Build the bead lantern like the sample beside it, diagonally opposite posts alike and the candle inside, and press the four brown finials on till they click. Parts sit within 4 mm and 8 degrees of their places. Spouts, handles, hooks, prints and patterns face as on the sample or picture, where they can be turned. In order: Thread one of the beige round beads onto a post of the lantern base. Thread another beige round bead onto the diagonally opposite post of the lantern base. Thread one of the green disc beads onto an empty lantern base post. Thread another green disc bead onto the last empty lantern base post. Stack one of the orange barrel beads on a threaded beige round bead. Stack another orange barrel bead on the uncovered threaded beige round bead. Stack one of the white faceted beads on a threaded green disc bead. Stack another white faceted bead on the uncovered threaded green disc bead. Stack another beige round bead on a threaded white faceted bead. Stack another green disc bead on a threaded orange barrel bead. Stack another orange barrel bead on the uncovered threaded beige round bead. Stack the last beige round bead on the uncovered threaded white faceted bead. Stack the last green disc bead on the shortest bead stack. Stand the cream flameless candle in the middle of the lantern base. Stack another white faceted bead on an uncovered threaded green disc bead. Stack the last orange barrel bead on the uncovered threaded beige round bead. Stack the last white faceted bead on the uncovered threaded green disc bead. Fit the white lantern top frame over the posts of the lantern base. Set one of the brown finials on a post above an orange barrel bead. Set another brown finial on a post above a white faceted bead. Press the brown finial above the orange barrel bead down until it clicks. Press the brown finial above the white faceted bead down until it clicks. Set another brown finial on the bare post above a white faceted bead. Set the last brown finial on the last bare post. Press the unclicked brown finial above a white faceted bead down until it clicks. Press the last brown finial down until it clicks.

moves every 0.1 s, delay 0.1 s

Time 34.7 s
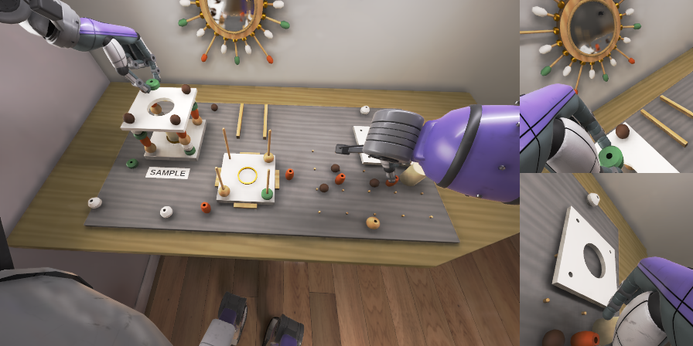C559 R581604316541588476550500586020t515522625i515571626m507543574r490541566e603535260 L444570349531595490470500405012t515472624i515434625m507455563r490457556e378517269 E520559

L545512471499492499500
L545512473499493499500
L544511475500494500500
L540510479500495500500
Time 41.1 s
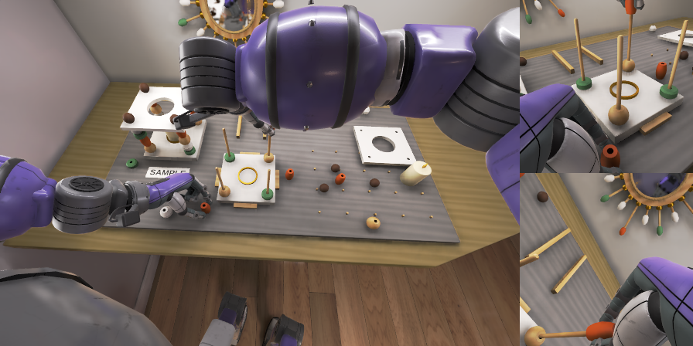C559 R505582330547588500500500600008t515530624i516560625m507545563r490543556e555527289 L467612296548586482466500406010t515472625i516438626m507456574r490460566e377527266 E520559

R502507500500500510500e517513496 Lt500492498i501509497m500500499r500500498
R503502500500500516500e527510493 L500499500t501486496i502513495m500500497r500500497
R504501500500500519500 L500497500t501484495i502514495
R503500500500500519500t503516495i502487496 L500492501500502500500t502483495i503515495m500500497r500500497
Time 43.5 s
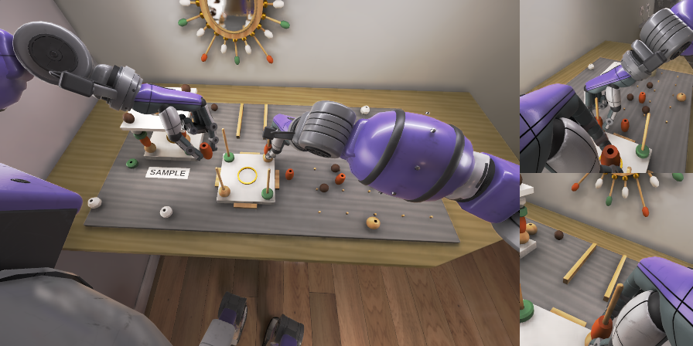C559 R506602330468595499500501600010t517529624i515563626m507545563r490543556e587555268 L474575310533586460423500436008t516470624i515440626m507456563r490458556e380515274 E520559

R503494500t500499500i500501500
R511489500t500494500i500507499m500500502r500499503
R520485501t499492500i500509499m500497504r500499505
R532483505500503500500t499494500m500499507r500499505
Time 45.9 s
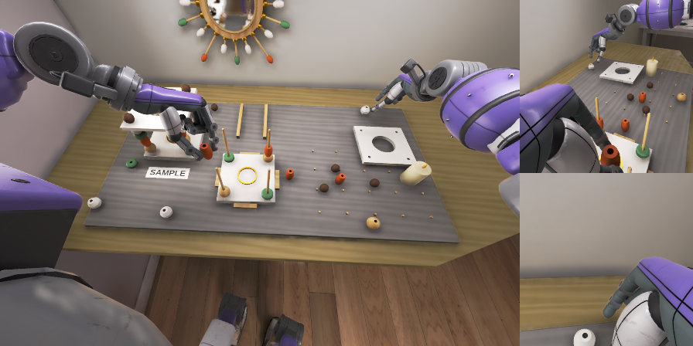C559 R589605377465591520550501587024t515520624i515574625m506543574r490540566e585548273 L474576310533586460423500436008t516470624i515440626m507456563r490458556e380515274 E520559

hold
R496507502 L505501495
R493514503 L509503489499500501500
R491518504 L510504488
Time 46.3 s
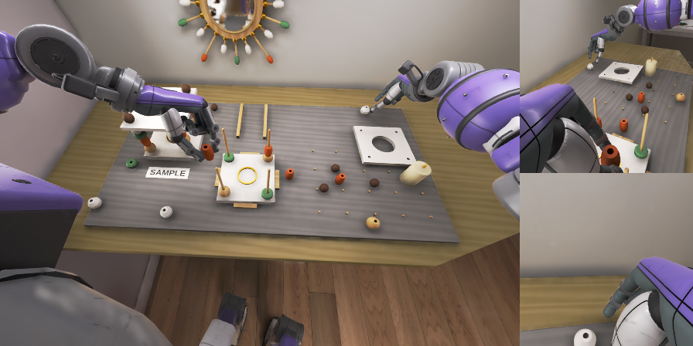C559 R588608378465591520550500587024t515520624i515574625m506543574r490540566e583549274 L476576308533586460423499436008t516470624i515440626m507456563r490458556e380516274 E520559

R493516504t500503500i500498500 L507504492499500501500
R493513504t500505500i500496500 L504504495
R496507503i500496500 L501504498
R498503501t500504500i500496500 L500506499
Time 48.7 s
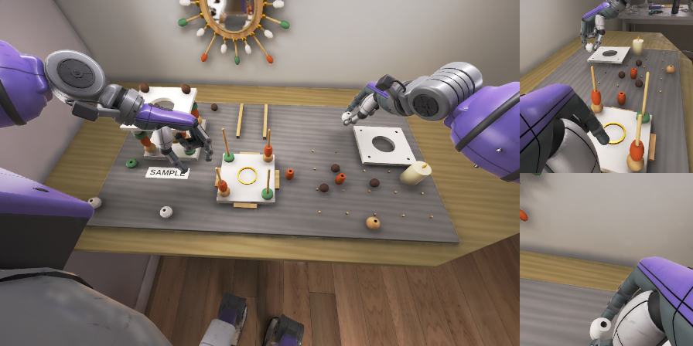C559 R555594348461592510523499597010t516529624i516565625m506544563r490542556e605545254 L460588312522588458412500453024t515480624i515426625m506457573r490460565e380517275 E520559

R463486465499488501500 L450503498504518501500m500500501
R464486466499488500500 L451509495504518501500m500500501
R464486466499488500500 L451513493504518501500
R464486466499489500500 L452516492504518501500
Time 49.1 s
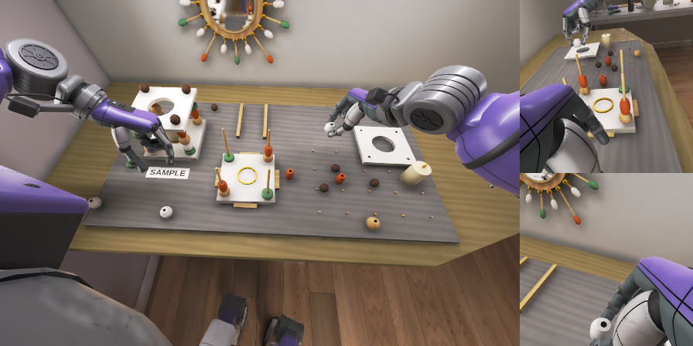C559 R539588333460592503507499600011t516529624i516565625m506544563r490542556e608544251 L439591311511591459403502477024t515480624i515426625m506457574r490460566e380512272 E520559

R463485465500488501500 L451518491504518501500
R464486466500488501500 L452519490504519501500
R465486466499489500500 L453518490505518501500
R463486465499490500500 L453519491504517501500
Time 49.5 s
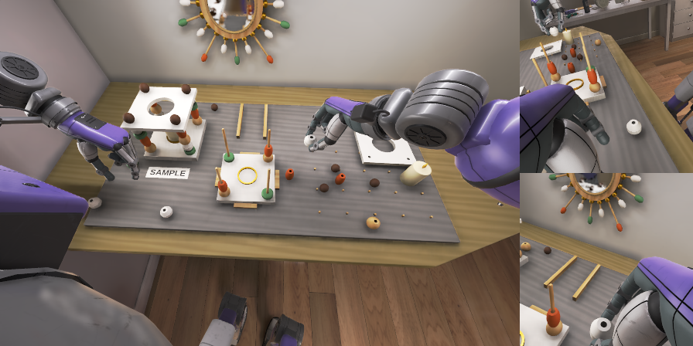C559 R523582318460592497490499600011t516529624i516565625m506544563r490542556e607543251 L418598307501593464400502503024t515480624i515426625m506457574r490460566e380512271 E520559

R465487467500492500500 L454518491503514502500
R472489473 L462515493502510501500
R480492480499498500500 L472510495501505501500
R489496489 L485506497
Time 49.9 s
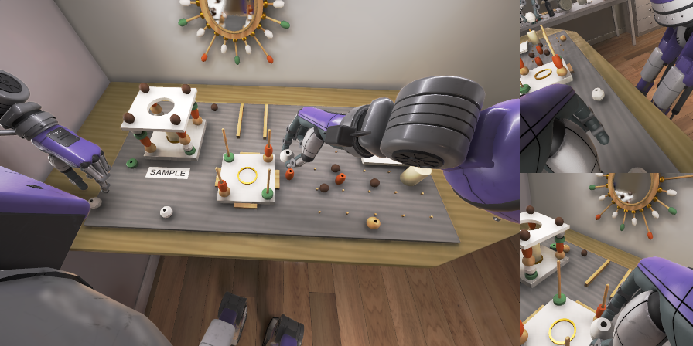C559 R511577306460592494483499599011t516529624i516565625m506544563r490542556e605543256 L401605304495595468402501517024t515480624i515426625m506457574r490460566e380514272 E520559

R496499496
hold
hold
R493501499e496499506 L500507497
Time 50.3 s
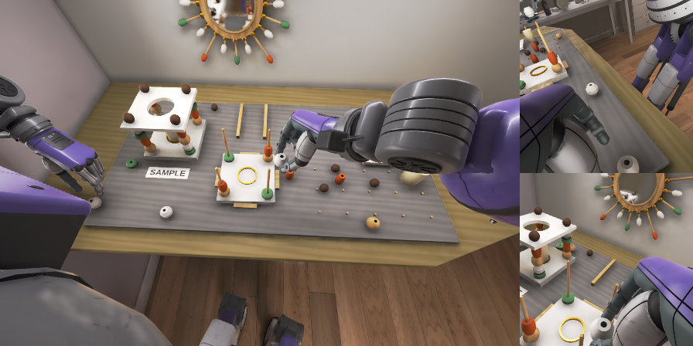C559 R510577305460592493483500599011t516529624i516565625m506544563r490542556e604544256 L400605304494594468402500518024t515480624i515426625m506457574r490460566e379514272 E520559

R486503497e492501510 L500515493
R485504497 L499518492
R489504497 L499517493t500497500i500502500
R495505499 L500512495t500495500i500504500
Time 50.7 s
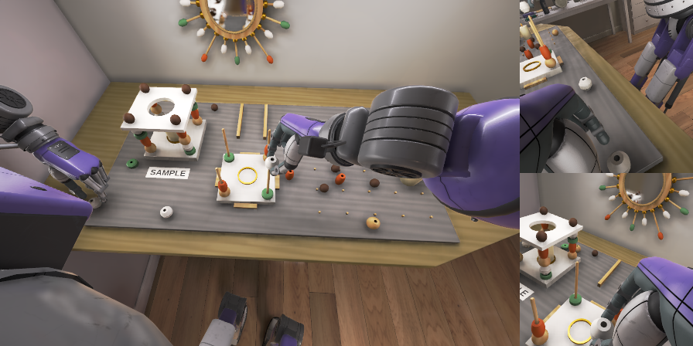C559 R505579304460592493483500599011t516529624i516565625m506544563r490542556e601545260 L400612301494594468402500518023t515480624i515426625m506457574r490460566e380517273 E520559

R498505499 L500507497t500495500
R500506500 L500503498t500495500i500504500
R500508500 Lt500496500i500504500
R500513500 Lt500496500i500504500
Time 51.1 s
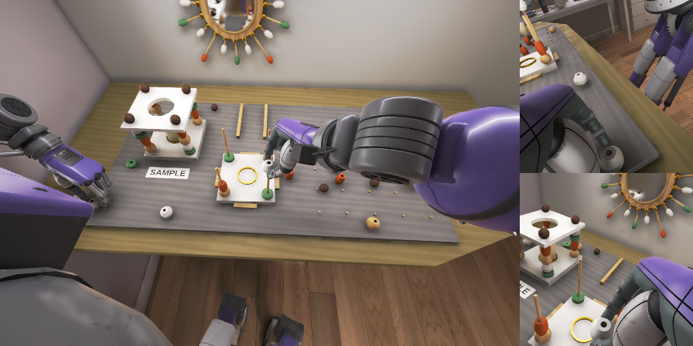C559 R505581304460592493483500599011t516529624i515565625m506544563r490542556e600547260 L400614300494594468402500518015t515473624i515431625m506457574r490460566e380518273 E520559

R500519500 Lt500496500i500504500
R500532500 Lt500496500i500504500
R500544500 Lt500498499i500502499
R500544500 L500498500t500493498i501508498m500500498r500500499
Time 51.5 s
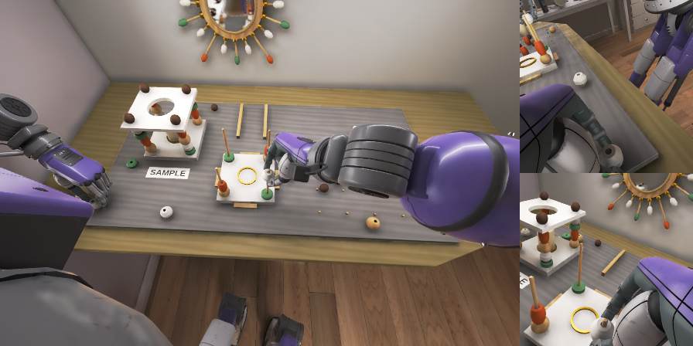C559 R505594304460592493483500598011t515529624i515565625m506544563r490542556e599554257 L400614300494594468402500518012t515471625i515433626m506457574r490460566e380518273 E520559

R500536500501500499500t500510498i501490498 L500494500t501487496i502513496m500500497r500500497
R500524500t500503499i500497499 L502483502t501486496m500500497
R500515500t500499500i500501500 L507473504i501513496m500500497r500500497
R501506500t500499500i500501500 L518466508m500500497r500500497
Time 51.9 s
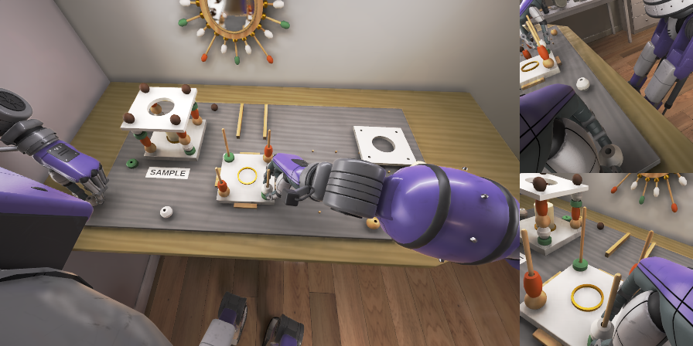C559 R505606304461592494483500598012t515528624i515566625m506544563r490542556e598560254 L401607301494595468402500518010t515470624i516434625m506457571r490460563e380513271 E520559

Rt500498500i500502500 L530465513m500500497
R501498500t500498500i500502500 L537469517m500500497r500500497
R503495501 L542473520
R511489502t500493500i500505500m500499503r500499503 L544478521m500500497r500499497
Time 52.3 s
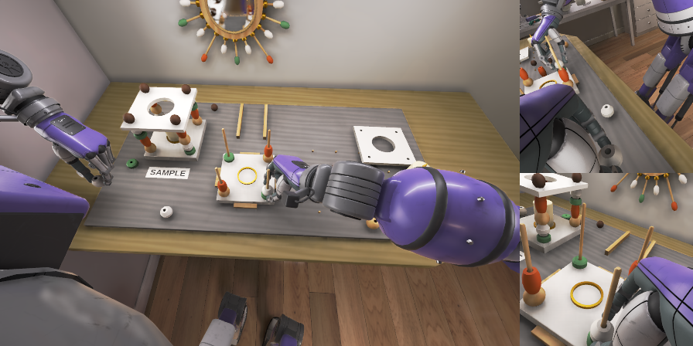C559 R505605304461592494483500599016t515526624i515569625m506544563r490542556e598560253 L416594308494594468402500518010t515470624i515434625m506457567r490460559e380511271 E520559

R521484503i500505500m500500506r500499505 L545480521
R535481501m500500506r500499505 L547481521m500500497r500499498
R546483497500500499500i500502500m500500506r500499506 L548483522
R551489493500500498500m500500505r500499505 L547484521
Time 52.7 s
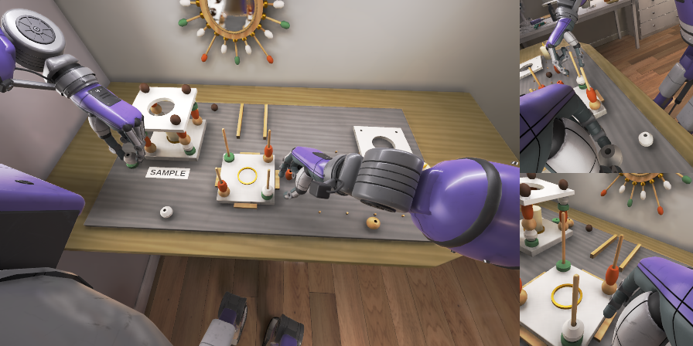C559 R519598304462592494483499599024t515520624i515574625m506544570r490541562e608551246 L436586317494594468402500518010t515470624i515434625m506457564r490458557e381524278 E520559

R552495490500500498500t500499500m500500504e527473460 L548484522m500499499r500499499
R552501487500500498500e523475457 L547485522
R552505484500500498500 L548485522
R550508483500500498500m500500501 L547485522
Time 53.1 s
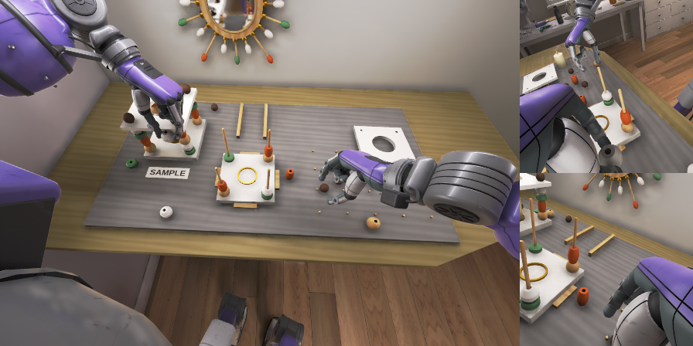C559 R541598298465593494483500599025t515519624i515574625m506544573r490540566e618540227 L456578326494594467402500518010t515470624i515434625m506456563r490457556e392543291 E520559

R550511482500500498500 L547486522
R549514481500500498500 L547489521e539511532
R545514482500500498500 L543494519
R538512485 L532502515
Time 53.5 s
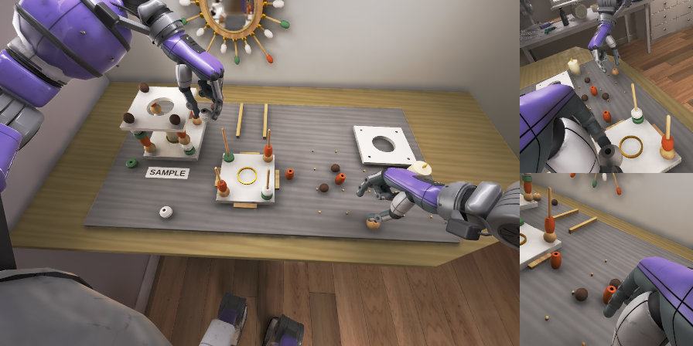C559 R562603291467594495483500599025t515519624i515574625m506544574r490540566e620535209 L475574335494594467402500518010t515470624i515434625m506456563r490457556e409549305 E520559

R528508489 L519509509
R514504494 L507509503
hold
R500501500 L499501500
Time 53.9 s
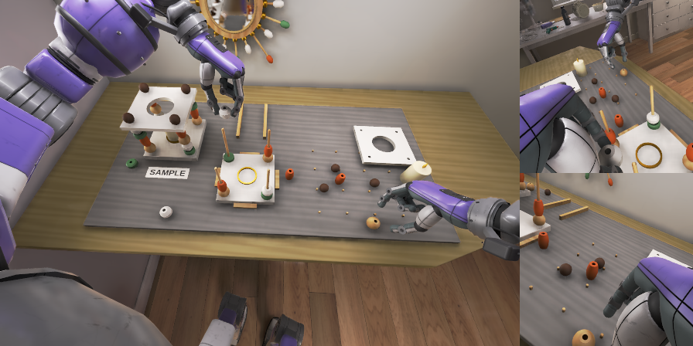C559 R569605288467594495483500599025t515519624i515574625m506544574r490540566e620533204 L481576337494594467402500518010t515470624i515434625m506456563r490457556e414551307 E520559

hold
R499502500 L499500499
R496507499 L497501493
R493514498 L496503487501500499500
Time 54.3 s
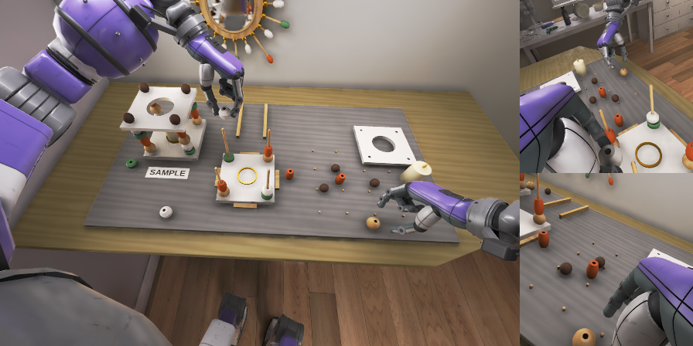C559 R569606287468594494483500599025t515519624i515574625m506544574r490540566e620533204 L480577336494594468402500518010t515470624i515434625m506456563r490457556e413551306 E520559

R491517498 L496504486
R492516498t500502500i500498500 L496505489
R494512499t500505500i500496500 L498505494
R497508500 L499505498
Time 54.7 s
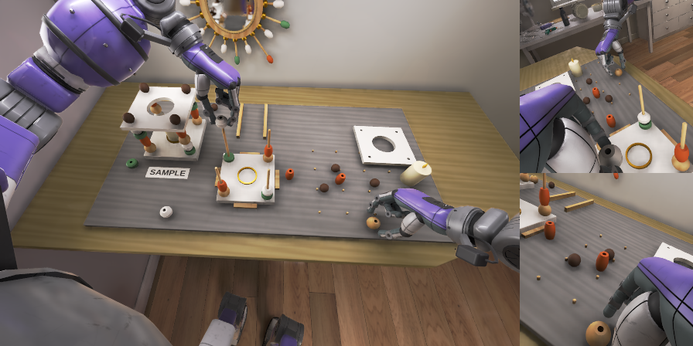C559 R566613287468594495483500599022t515521624i515573625m506544574r490540566e620536207 L479579331495595469402501518010t515470624i515434625m506456563r490457556e408552303 E520559

Rt500504500i500496500 L500506500
Rt500503500i500496500 L500508501
Rt500503500i500496500 L500513500
Rt500503500i500496500 L500520500
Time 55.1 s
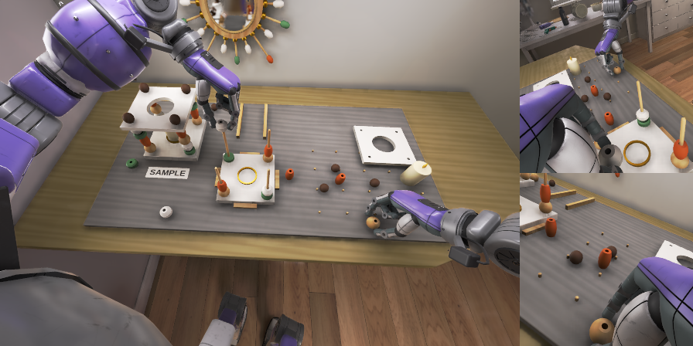C559 R565614287468594495483500599016t515525624i515568625m506544574r490540566e620537207 L478582332495595468402501518010t515470624i515434625m506456563r490457556e408553303 E520559

Rt500503500i500496500 L500532500
Rt500499500i499500500 L500544500
R499498500t500505499i500495499m500500499 L500544500
R498494500t501510497i502490497m500500497r500500497 L501536500t501490498i502510498
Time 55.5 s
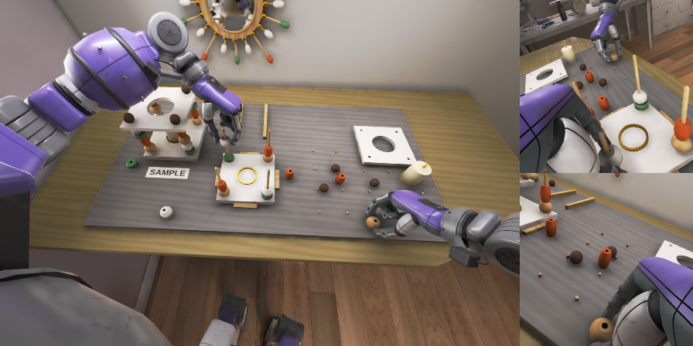C559 R565613287468594495483500599014t515526624i515567625m506544574r490540566e620537207 L479598331495595468402501518010t515470624i515434625m506456563r490457556e409559300 E520559

R493485502t501514496i502487496 L500524500t500497499i500503499
R485477505500499500500m500500497r500500497 L500514500t500501500i500499500
R473472509t501513497i501488497m500500497r500500497e501497515 L500506500t500501500i500499500
R463471512m500500497 Lt500502500i500498500
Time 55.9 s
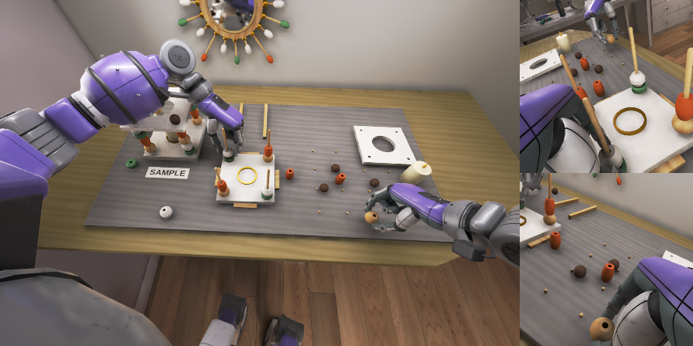C559 R559605289468594494482500598012t515528624i515565625m506544570r490540562e620536210 L479606332495595468402501518013t515472624i515433625m506456563r490457556e410561299 E520559

R458472514m500500497r500500497 L500498501t500502500i500498500
R457474514m500500497r500500497 L500494502500499500500
R456474515 L500483506500496500500t500507500i500495500m500501503r500501503
R455474515i502487496m500500497r500501498 L501473509500492500500t500507500m500500506r500501505e494487504
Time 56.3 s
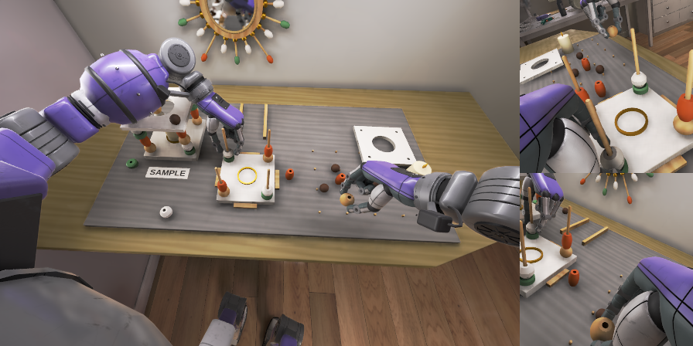C559 R540593295468594494482500598012t515528624i515566625m507544567r490540558e618539226 L479602333496595468401501515017t515475624i515430625m506456563r490458556e410560300 E520559

R455475515 L501467511501487501500i500496500m500500506r500501505
R455476514m500500497r500501499e480500553 L501464512501483501500m500500506r500501506
R455476514 L501464512501481501500m500500505r500501505
R458478514m500501498r500501499 L501468511501480501500m500500504r500501504
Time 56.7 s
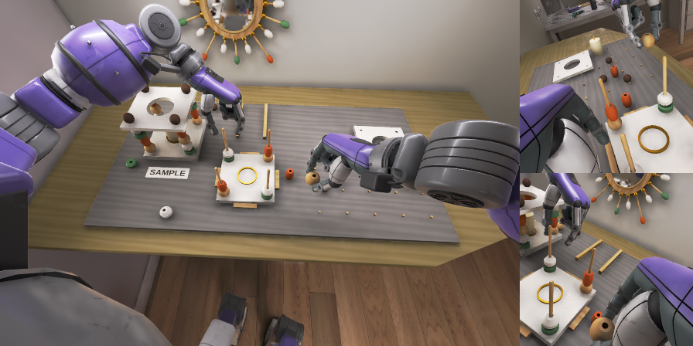C559 R521583301468595494482500598012t515528624i515565625m507544563r490541557e610540248 L479588338501595469400499492024t515480624i515426625m506456571r490459564e406553300 E520559

R465481511 L500469510501480501500m500500503
R476487508 L497470509501481500500r500500501
R487493504 L491471506501481500500
R496498501 L483475503501481501500
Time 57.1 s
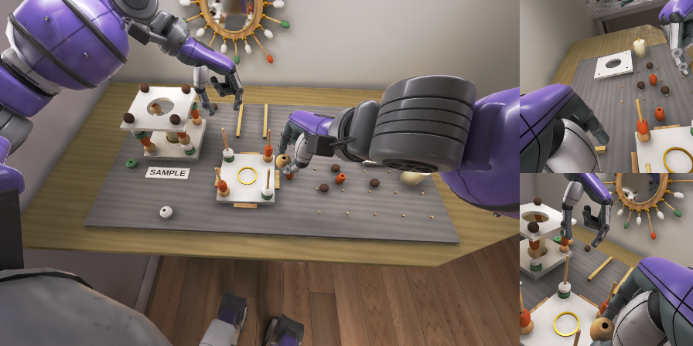C559 R510577305468595494482500598012t515528624i515565625m507545562r490542556e602538260 L478575341509596472407498464024t515480624i515426625m506456574r490460566e400547298 E520559

L475480500501480501500
L470487497501480501500
R500500500 L468493495500480501500
L467496494500480501500
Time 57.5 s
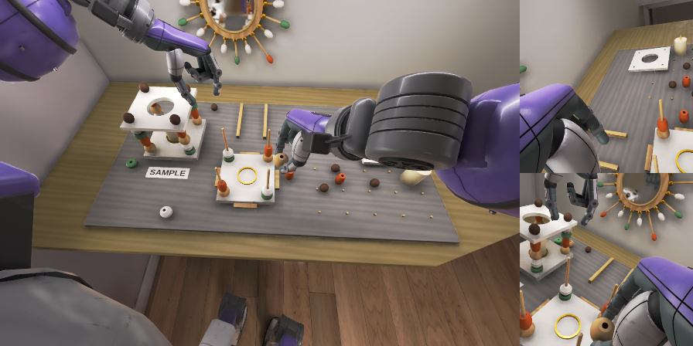C559 R510577305468594494482500598012t515528624i515565625m507545562r490542556e602539260 L467569341515596477421497438024t515480624i515426625m506456574r490460566e388536287 E520559

L468498492501481501500
L468499492501481501500
L467499492501480501500e490442464
L466499493501480501500
